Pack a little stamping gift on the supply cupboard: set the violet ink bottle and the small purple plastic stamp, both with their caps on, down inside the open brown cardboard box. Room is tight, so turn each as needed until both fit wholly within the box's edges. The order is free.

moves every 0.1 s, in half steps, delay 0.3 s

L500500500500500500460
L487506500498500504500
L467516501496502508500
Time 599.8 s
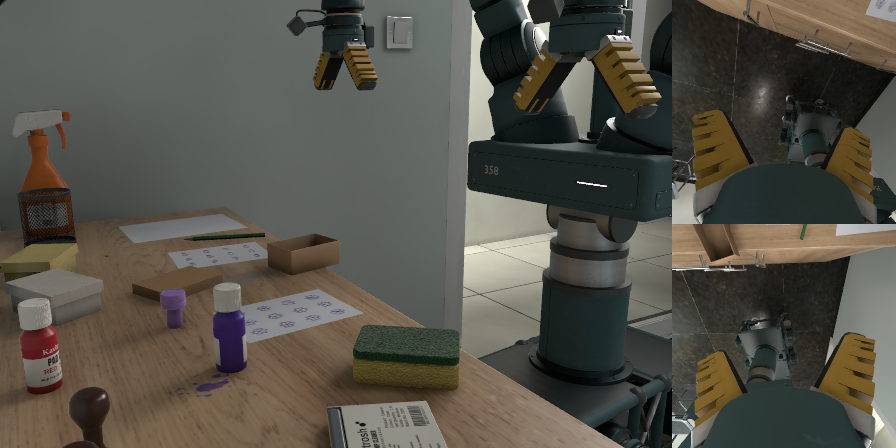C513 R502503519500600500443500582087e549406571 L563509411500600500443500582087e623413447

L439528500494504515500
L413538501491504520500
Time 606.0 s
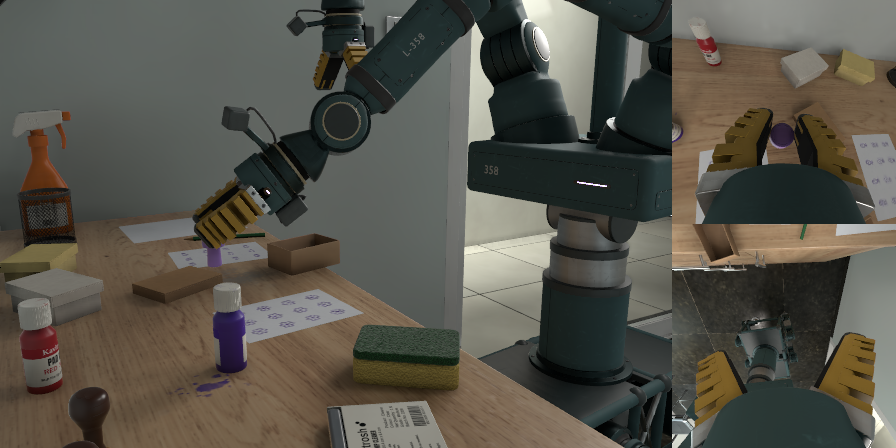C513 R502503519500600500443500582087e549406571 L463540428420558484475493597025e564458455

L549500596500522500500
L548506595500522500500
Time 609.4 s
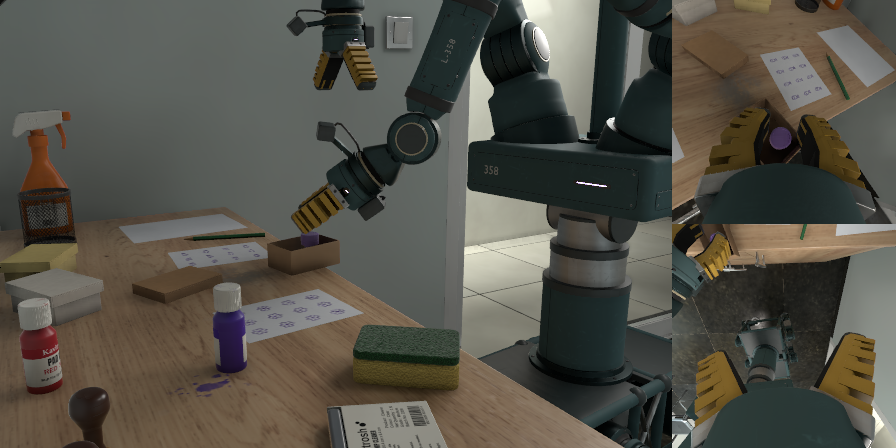C513 R502503519500600500443500582087e549406571 L488548473420559515514493599032e567443466

L488486386498486491500
L488492386500486490500
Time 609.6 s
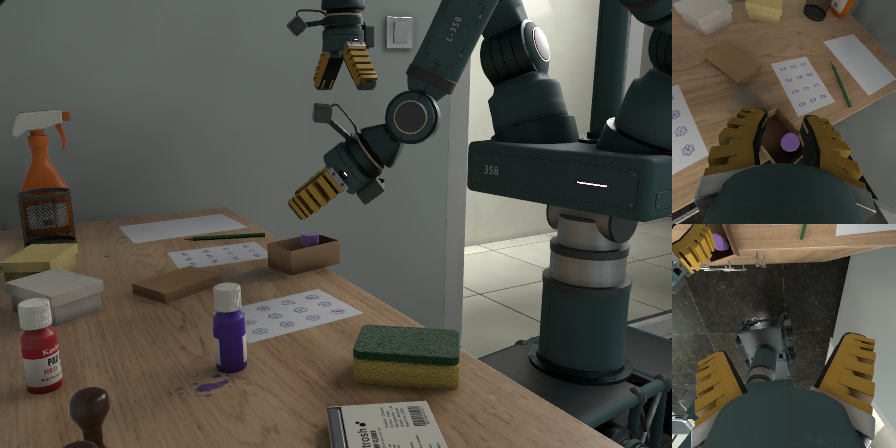C513 R502503519500600500443500582087e549406571 L487541466422561512510493599046e571440462

L489494391500486490500
L489496388498486491500
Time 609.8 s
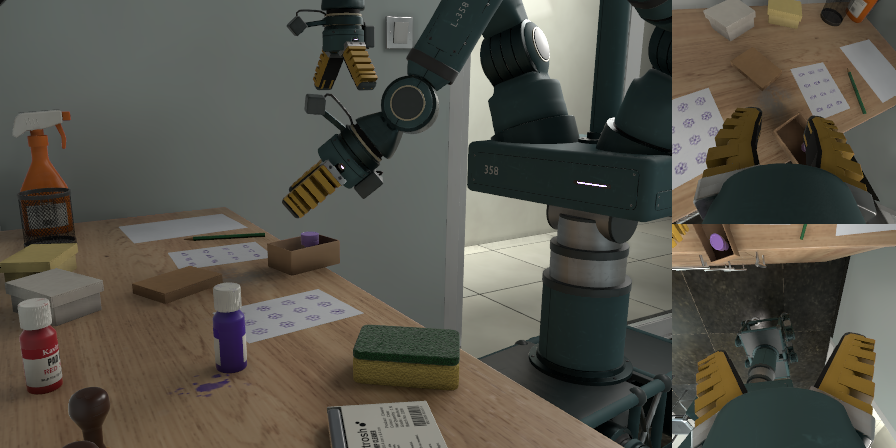C513 R502503519500600500443500582087e549406571 L486539457423563508506494600047e574440456

L488498386498486491500
L488500386498486491500
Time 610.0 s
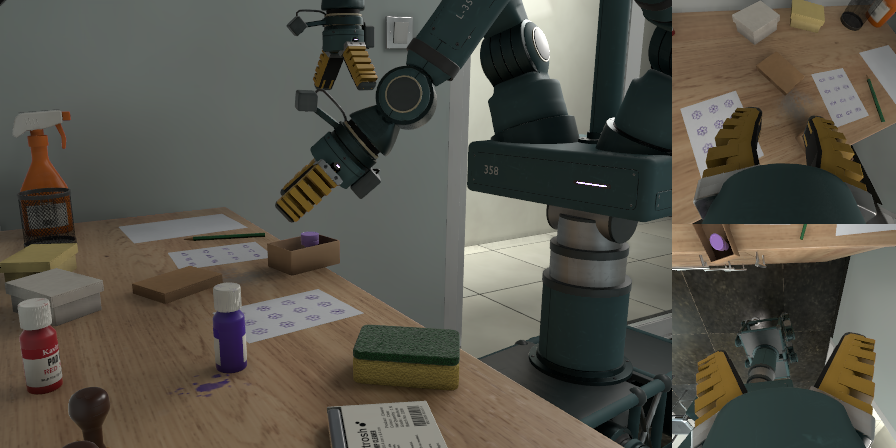C513 R502503519500600500443500582087e549406571 L484537443425566504499494600047e578443448

L490500385498486491500
L488500386498486491500
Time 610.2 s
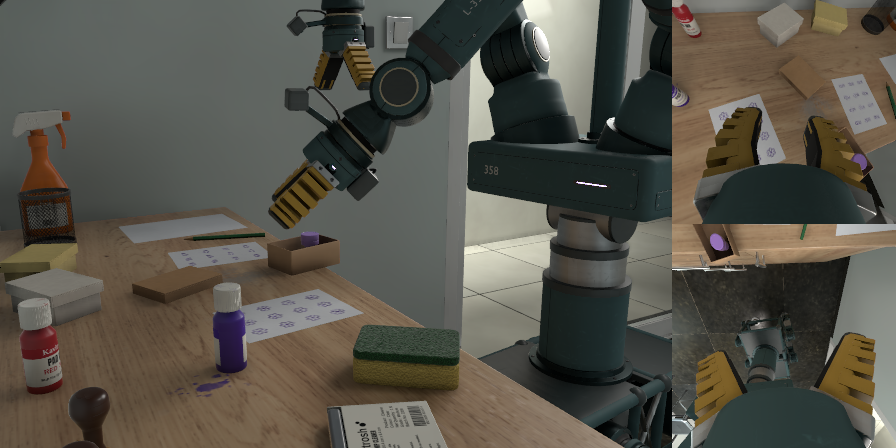C513 R502503519500600500443500582087e549406571 L483537431427569499494495600047e582448439

L489502388498486491500
L489506401498486491500
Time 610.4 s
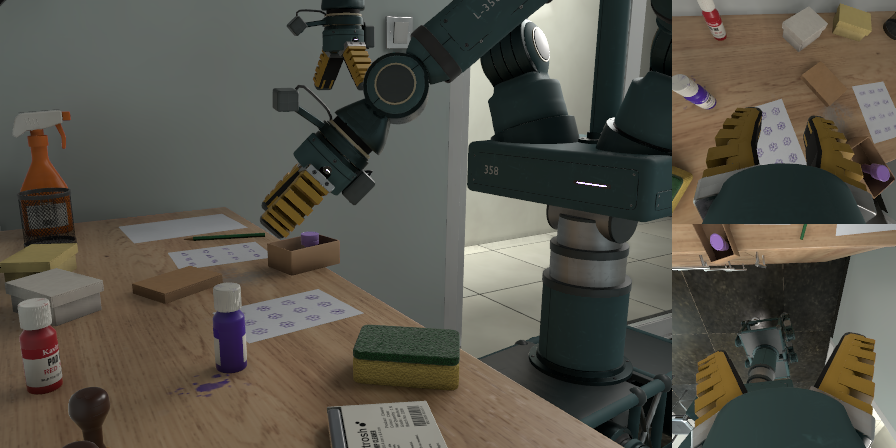C513 R502503519500600500443500582087e549406571 L482537420430571495489496599047e586456431

L492508417497486493500
L494506441498488494500
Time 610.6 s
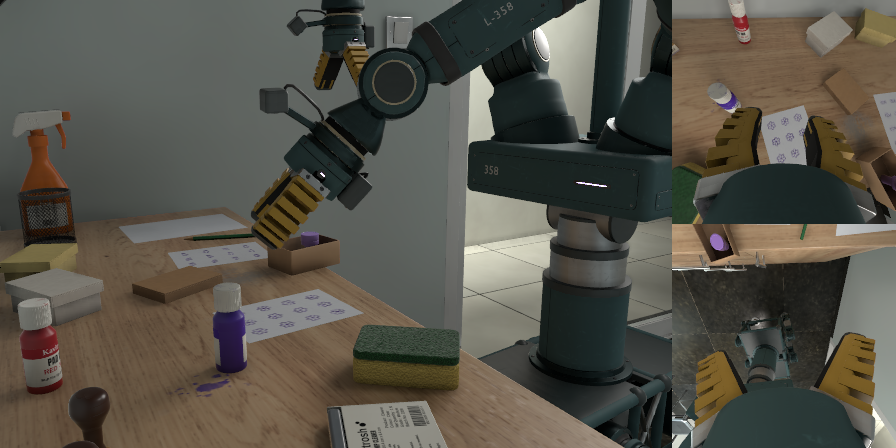C513 R502503519500600500443500582087e549406571 L481537408433573492484497599047e588463426

L494504461498490494500
L496502483
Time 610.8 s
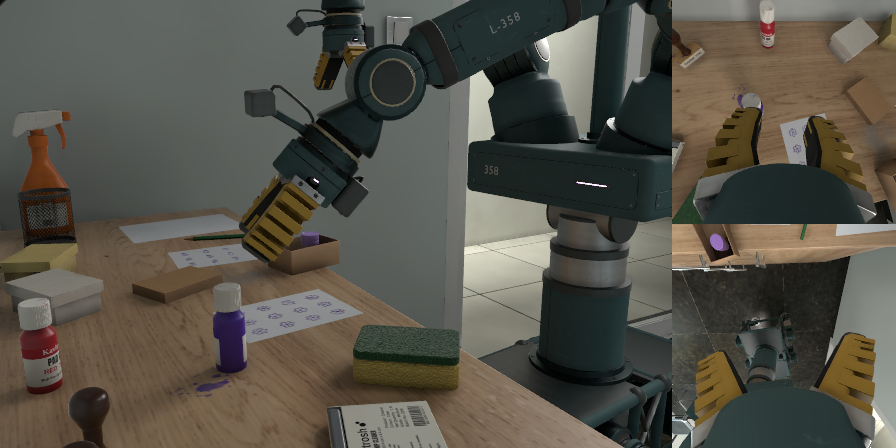C513 R502503519500600500443500582087e549406571 L480537397436576488479498598047e587470425

hold
hold
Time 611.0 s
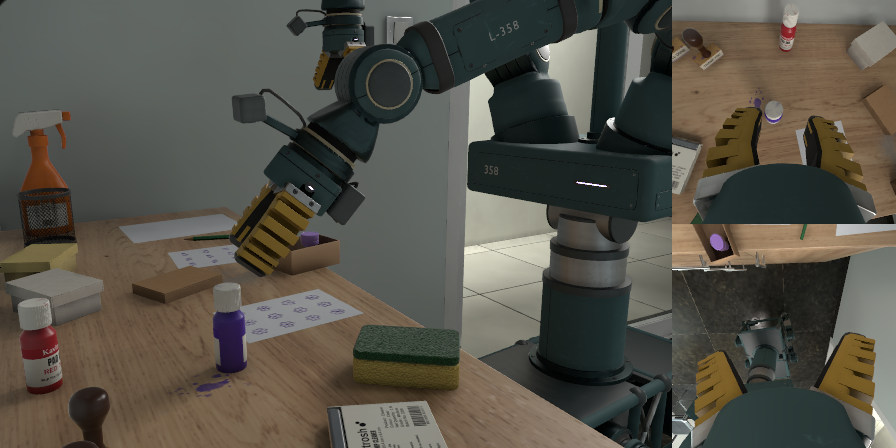C513 R502503519500600500443500582087e549406571 L479538391438577485476499597047e585474425

L500498500
hold
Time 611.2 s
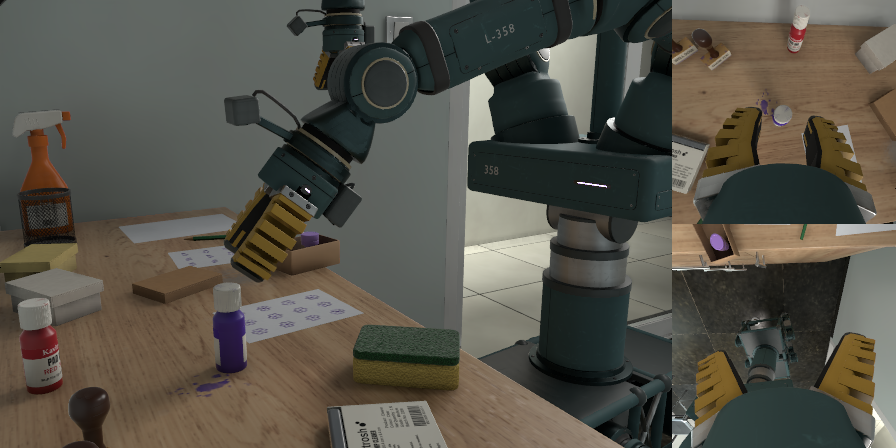C513 R502503519500600500443500582087e549406571 L479538388440578483473500596047e583476426

hold
L493512498500500500490
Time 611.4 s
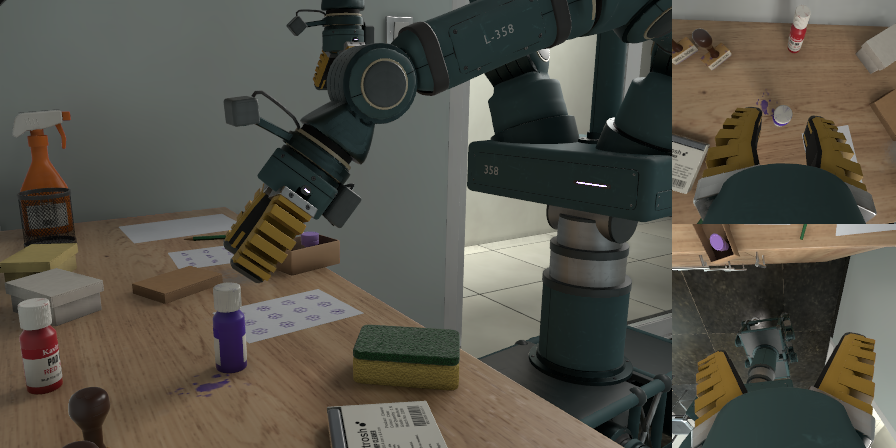C513 R502503519500600500443500582087e549406571 L479538388440578483473500596047e583476426

L487522497
L483532495
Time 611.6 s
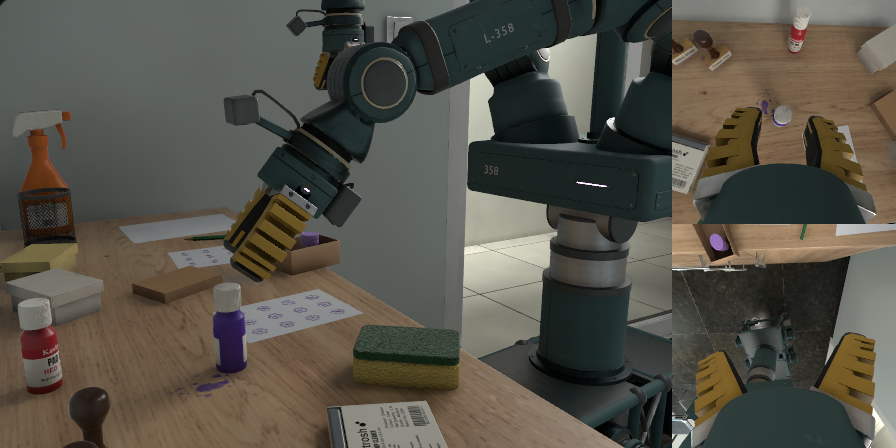C513 R502503519500600500443500582087e549406571 L479538388440578483472500596047e583476426

L485530494
L489530496
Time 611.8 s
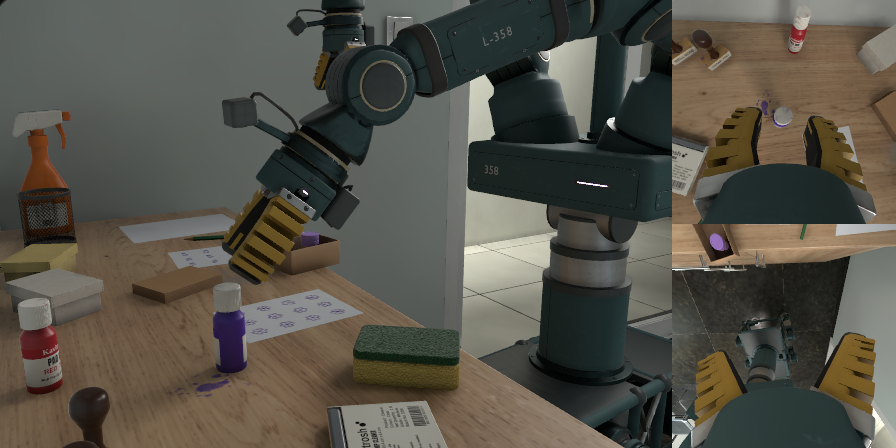C513 R502503519500600500443500582087e549406571 L478540388440578483473500596046e583477427

L492524499
L494520499
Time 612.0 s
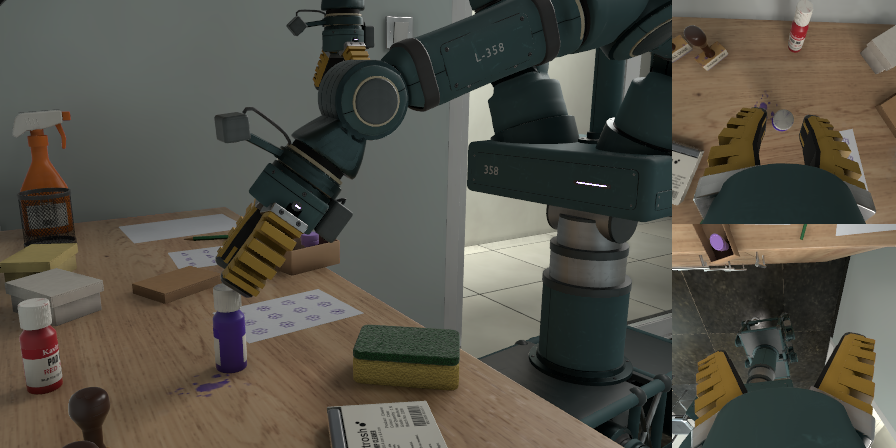C513 R502503519500600500443500582087e549406571 L476543387440578483473500596038e581480428

L497512500
hold
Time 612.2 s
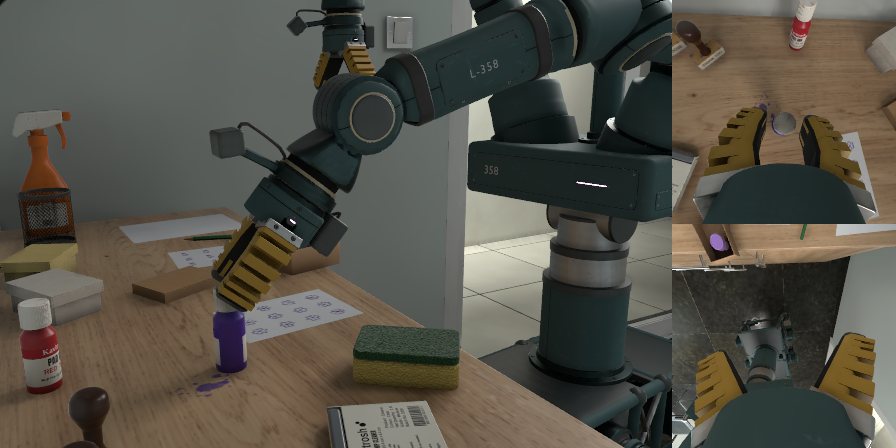C513 R502503519500600500443500582087e549406571 L475546387440578483473500596038e579484429

L500502500
L500502500500500500479
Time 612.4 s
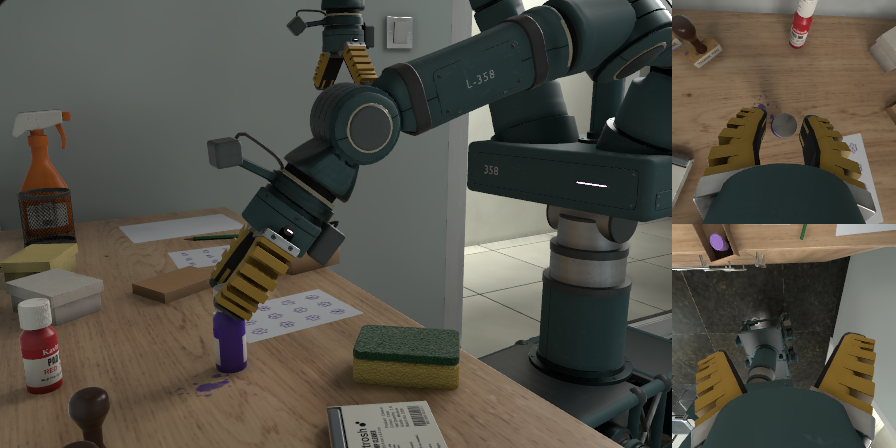C513 R502503519500600500443500582087e549406571 L475548387440578483473500596038e578486430

hold
hold
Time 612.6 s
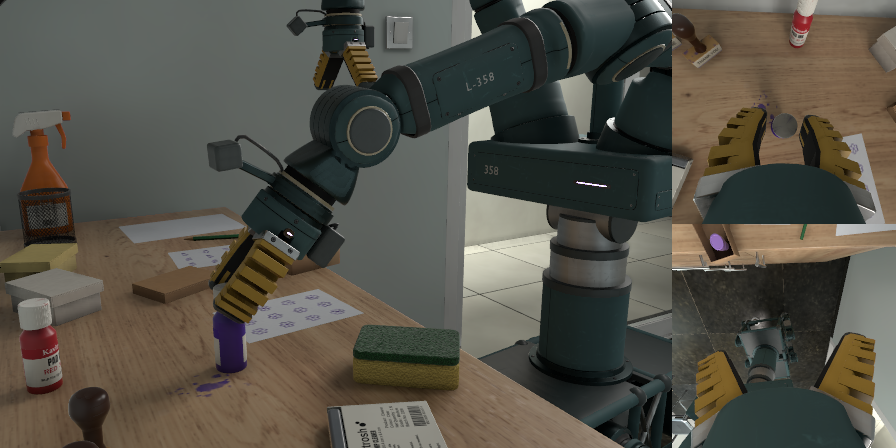C513 R502503519500600500443500582087e549406571 L475548387440578483473500596038e578487430

hold
hold
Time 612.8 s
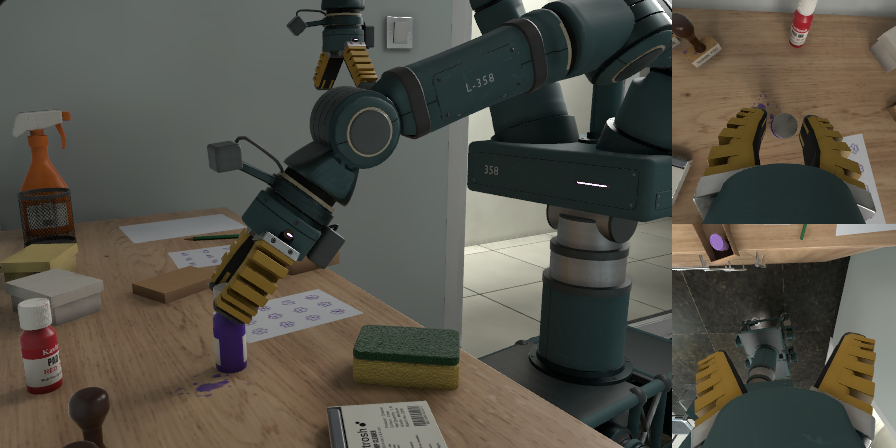C513 R502503519500600500443500582087e549406571 L475548387440578483473500596038e578487430

hold
L500500500500500500493
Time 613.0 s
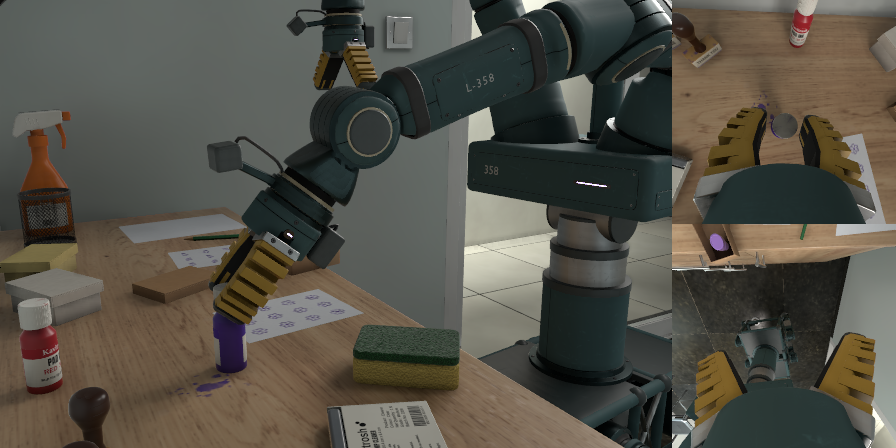C513 R502503519500600500443500582087e549406571 L475548387440578483473500596038e578487430

hold
hold
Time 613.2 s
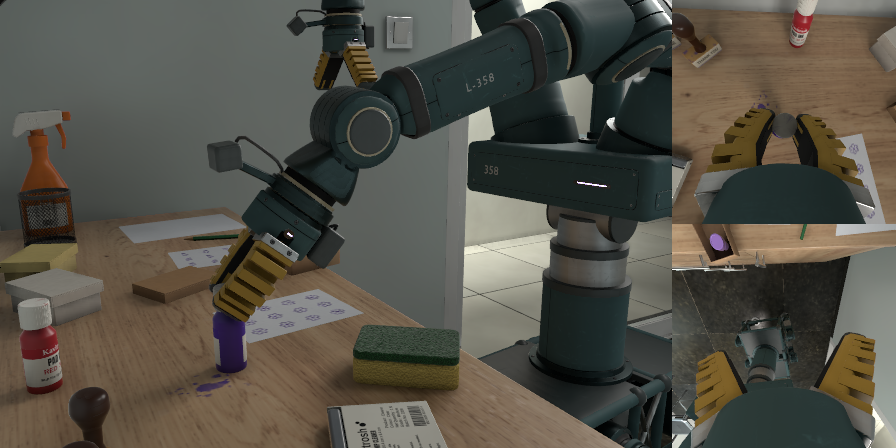C513 R502503519500600500443500582087e549406571 L475548387440578483473500596023e578487430

L501484504
L501466514
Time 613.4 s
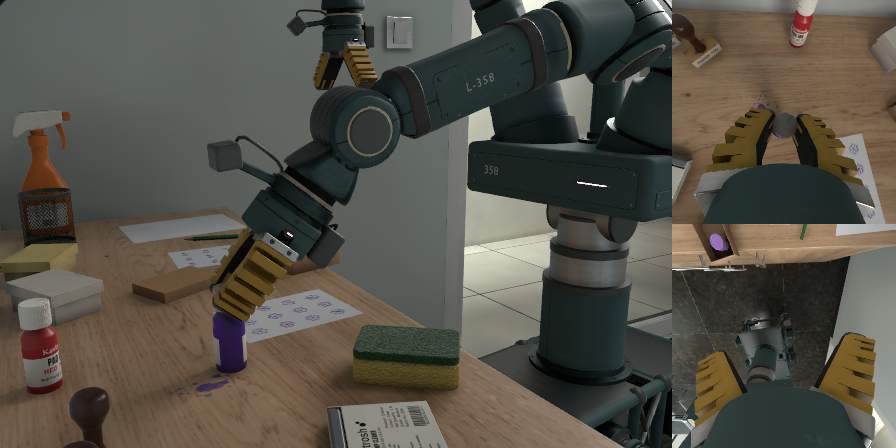C513 R502503519500600500443500582087e549406571 L475548387440578483473500596022e578487430

L502446534e520438489
L505440557
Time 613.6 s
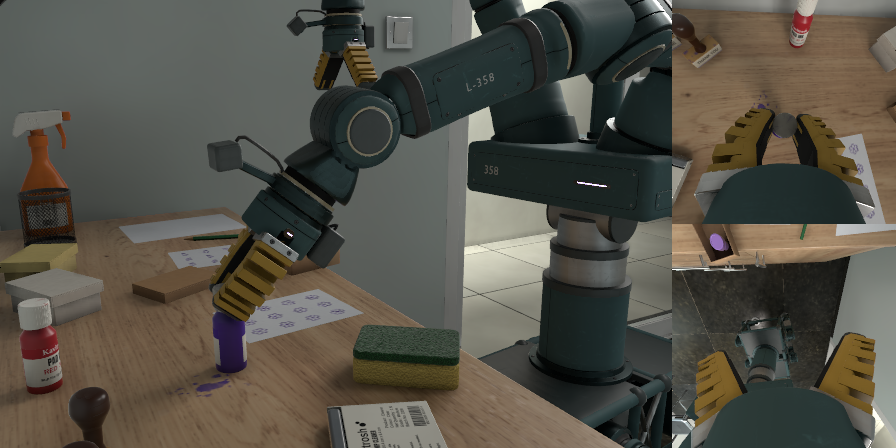C513 R502503519500600500443500582087e549406571 L475548387440578483473500596022e578487430

L508442583
L512450601
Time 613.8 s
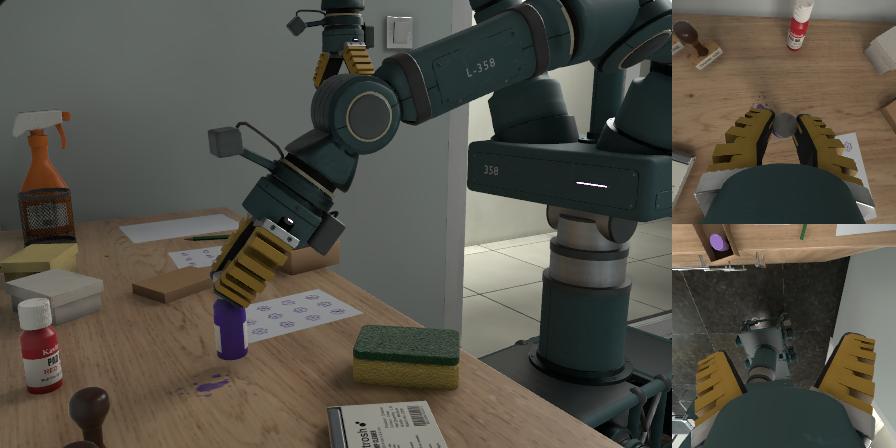C513 R502503519500600500443500582087e549406571 L475545388440578483472500596022e579484429

L515464614
L514474617
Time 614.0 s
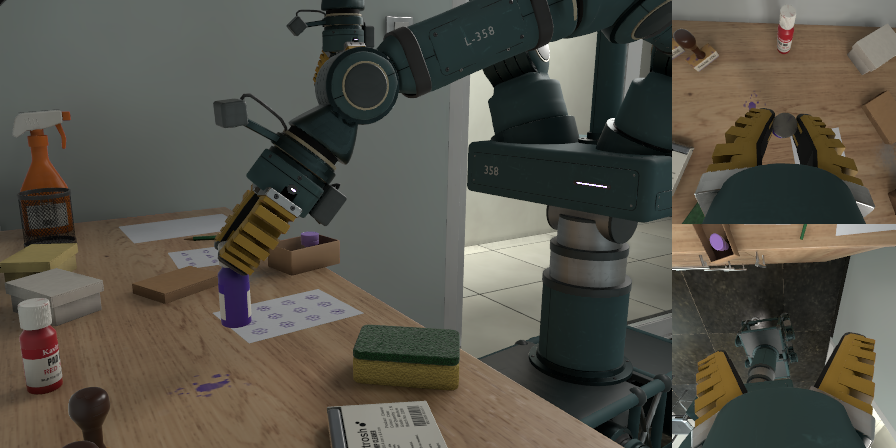C513 R502503519500600500443500582087e549406571 L475537395439578483472500596022e581476428

L514484620
L512488621
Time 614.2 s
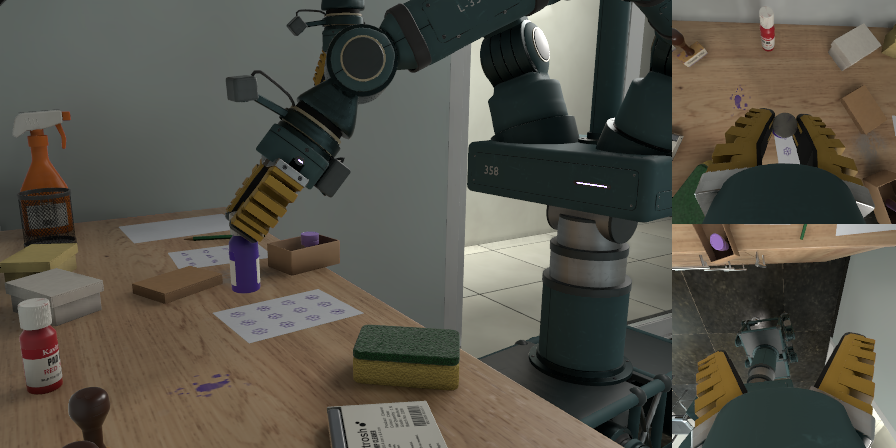C513 R502503519500600500443500582087e549406571 L477533406439578482472500596022e582464430

L514496617e470428596
L513500618e465436613
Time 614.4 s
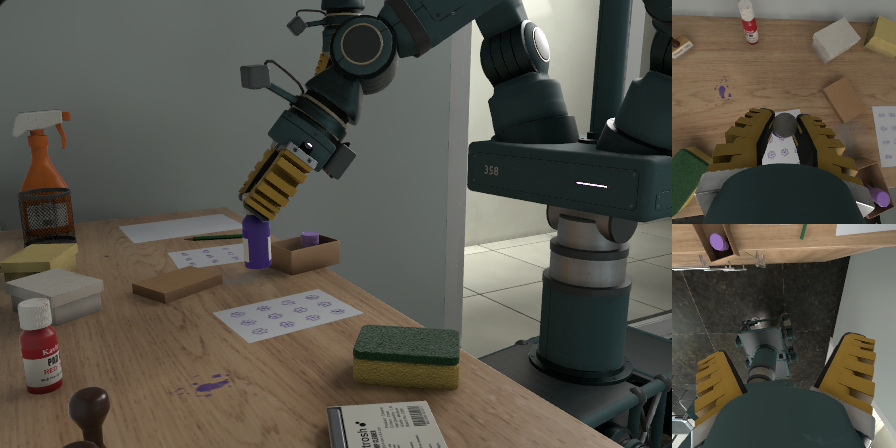C513 R502503519500600500443500582087e549406571 L478531418439578483473500596022e581454436

L512504604e465450616
L510506592e471464608
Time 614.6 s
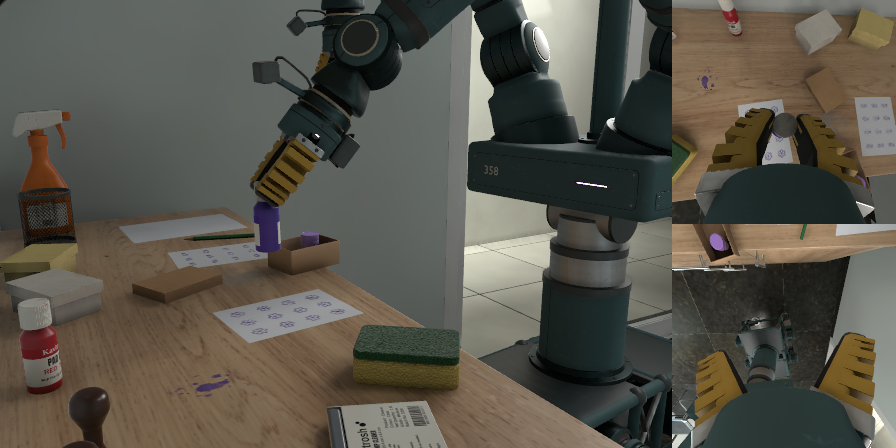C513 R502503519500600500443500582087e549406571 L480530427439578483473500596022e579445444

L511508581e484478569
L511512581e497492525
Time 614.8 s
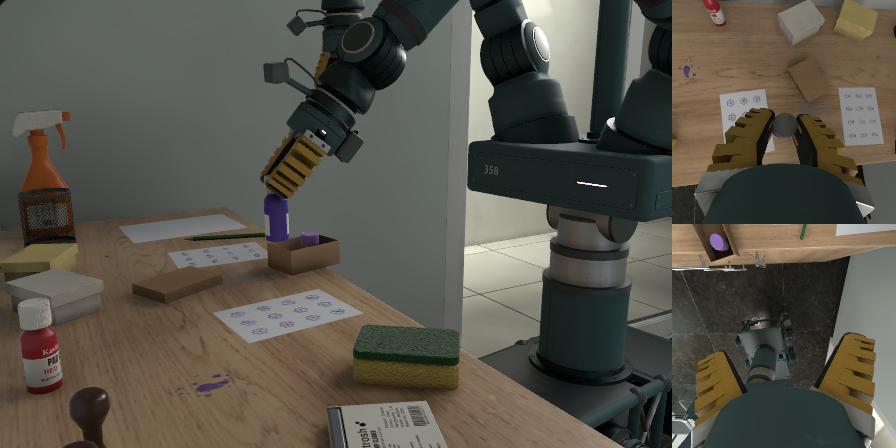C513 R502503519500600500443500582087e549406571 L481530442439578483473500596022e576438455

L509512575
L508512561
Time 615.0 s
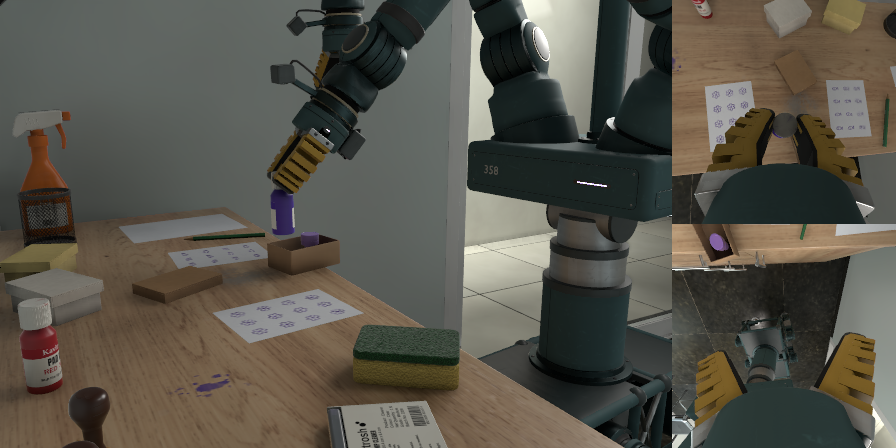C513 R502503519500600500443500582087e549406571 L482530451440578483473500596022e573434467

L504508540
L502506519
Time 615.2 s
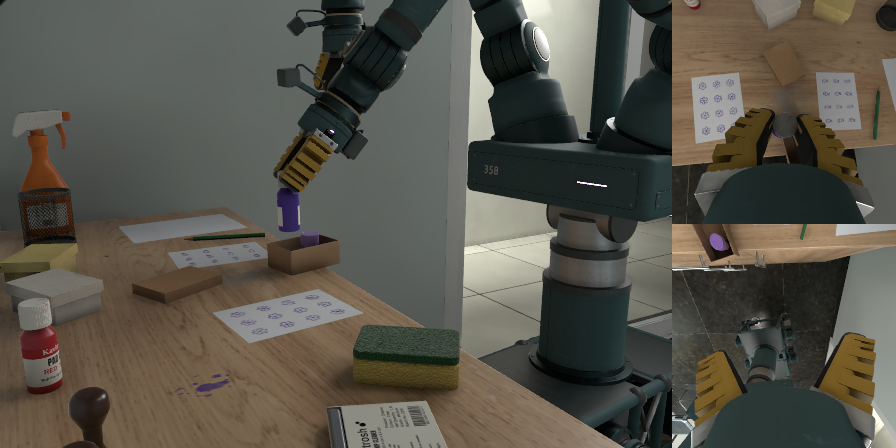C513 R502503519500600500443500582087e549406571 L484532459440578483473500596022e572433471

L499502506
hold
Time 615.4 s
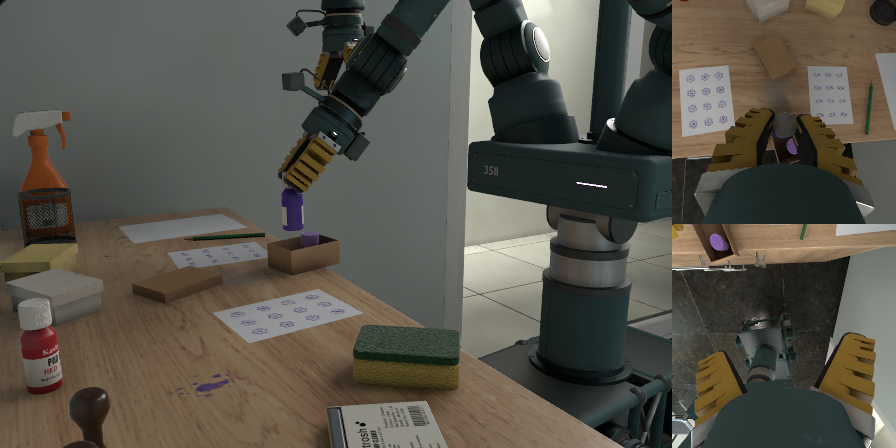C513 R502503519500600500443500582087e549406571 L484532463440578483472500596022e572433470

hold
L500510500
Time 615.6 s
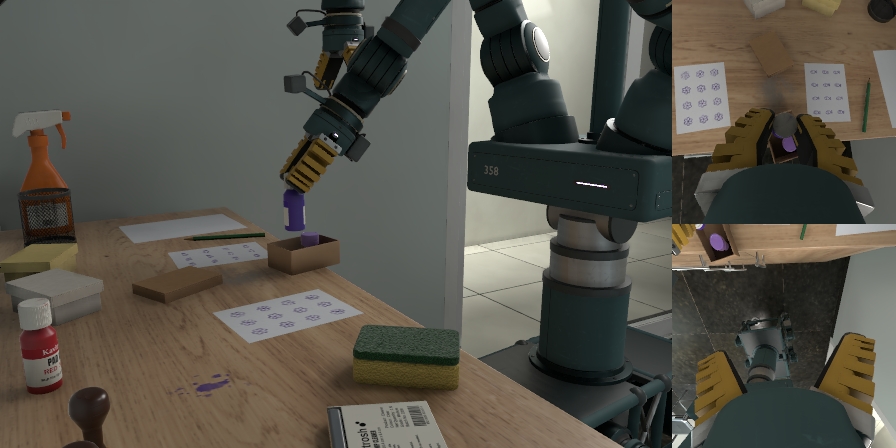C513 R502503519500600500443500582087e549406571 L485533466440578483472500596022e572434470

L498522501
L498534501
L500538500
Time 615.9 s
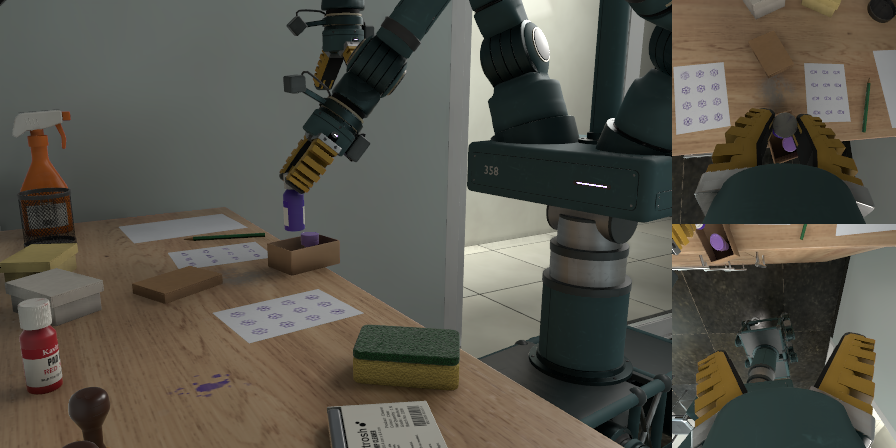C513 R502503519500600500443500582087e549406571 L484533466440578483473500596022e572434470

L500540500
L500536500
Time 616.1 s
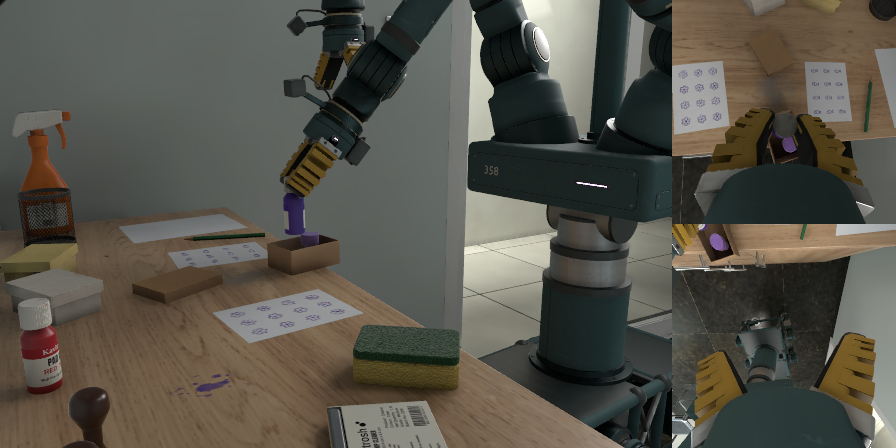C513 R502503519500600500443500582087e549406571 L485534466440578483473500596022e571435469

L500532500
L501524502e491518492
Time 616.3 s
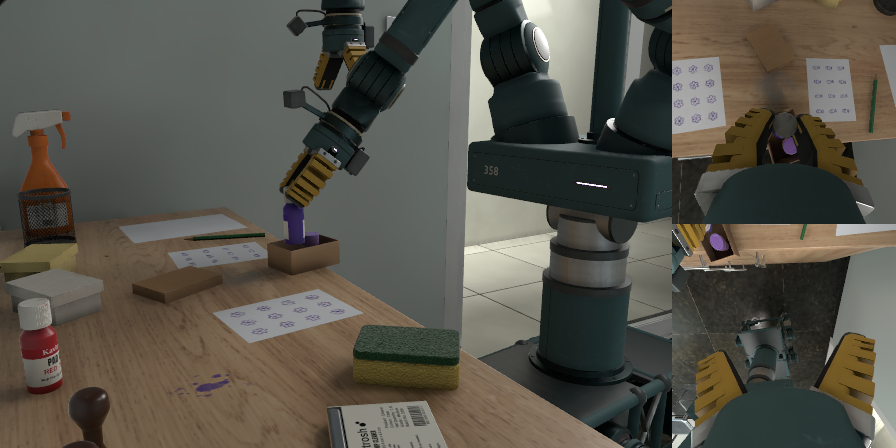C513 R502503519500600500443500582087e549406571 L484539466440578483472500596022e570438467

L502516499e493510498
L500508500500498500517
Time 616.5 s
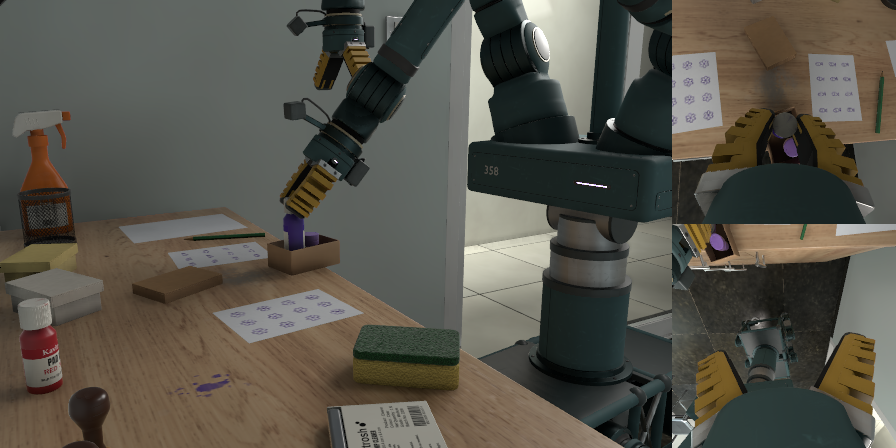C513 R502503519500600500443500582087e549406571 L484543466440578483472500596022e569441465

hold
hold
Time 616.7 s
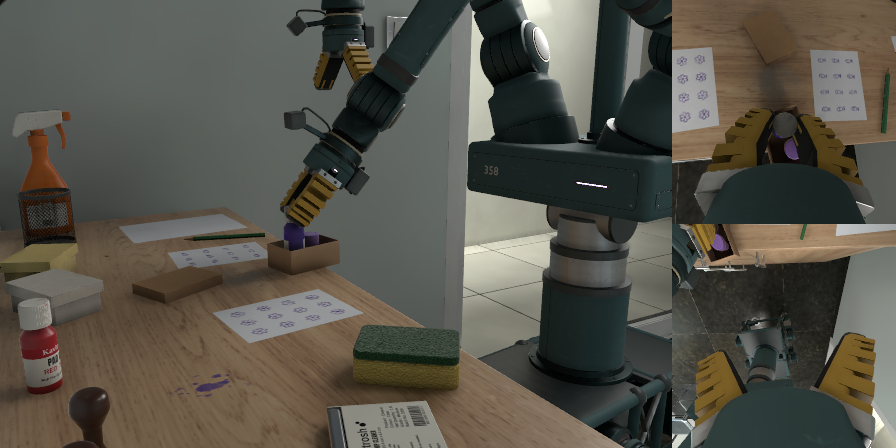C513 R502503519500600500443500582087e549406571 L484546466440578483473500596022e568443464

hold
hold
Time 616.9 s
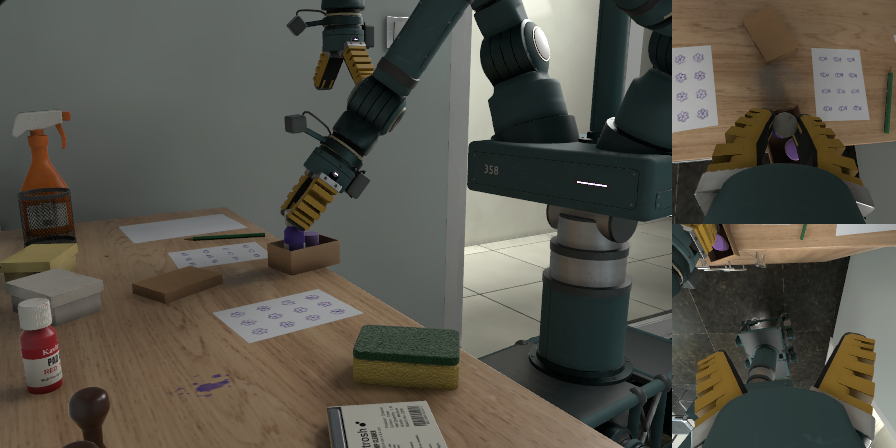C513 R502503519500600500443500582087e549406571 L484547466440578483472500596022e567444464

hold
hold
